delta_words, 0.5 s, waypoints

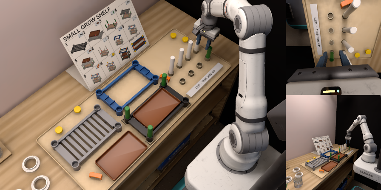R 287 1127 1035, 0 100 0, -77 0 63, 40. Base. Camera 1286, 0 83 55, 100 0 0

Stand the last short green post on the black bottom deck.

R right 51 down 34 away 41 tipaway 0 B500500500
